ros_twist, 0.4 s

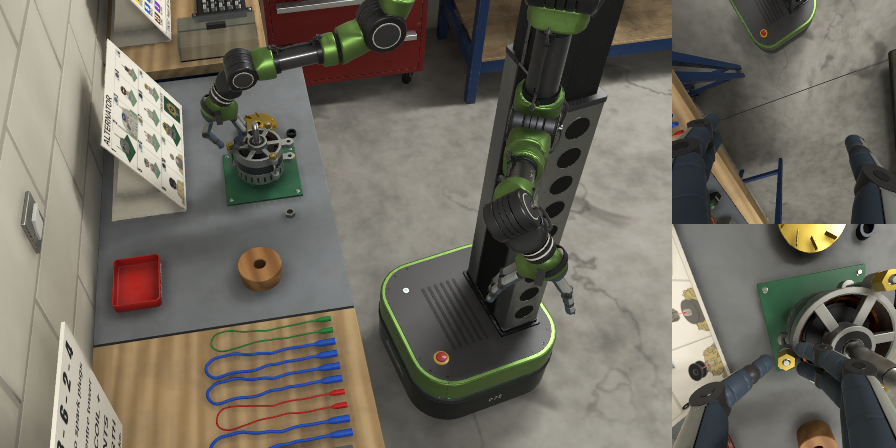R 610 -290 136, -5 1 -100, -96 27 5, 23, tips 0 -20 145, 12 20 146, -12 20 146. L 199 481 256, 0 0 -100, -81 59 0, 126, tips 0 75 145, 12 -74 147, -12 -74 147. Base. Camera 798 1129 1439, -20 -62 -76, -94 34 -3

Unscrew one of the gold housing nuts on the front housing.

right_twist: {linear: {x: -0.004, y: -0.002, z: 0.000}, angular: {x: 0.00, y: 0.01, z: -1.23}}
right_gripper: {position: 0.022}
right_thumb: {thumb_x: 0.000, thumb_y: 0.000, thumb_z: 0.000}
right_index: {index_x: 0.000, index_y: 0.000, index_z: 0.000}
right_middle: {middle_x: 0.000, middle_y: -0.004, middle_z: 0.002}
left_twist: {linear: {x: 0.000, y: 0.000, z: 0.000}, angular: {x: 0.00, y: 0.00, z: 0.00}}
left_gripper: {position: 0.126}
left_thumb: {thumb_x: 0.000, thumb_y: 0.000, thumb_z: 0.000}
left_index: {index_x: 0.000, index_y: 0.000, index_z: 0.000}
left_middle: {middle_x: 0.000, middle_y: 0.000, middle_z: 0.000}
cmd_vel: {linear: {x: 0.000, y: 0.000}, angular: {z: 0.000}}
